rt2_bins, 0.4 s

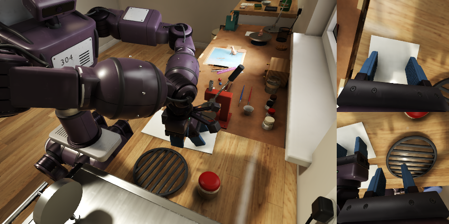R 694 -123 128, -1 0 -100, 9 -100 0, 35. L 727 0 26, 51 7 -86, 13 -99 0, 61. Camera 859 -494 585, -35 67 -66, 90 43 -5

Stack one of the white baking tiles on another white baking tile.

0 147 149 84 128 127 131 199 126 173 147 125 156 127 157
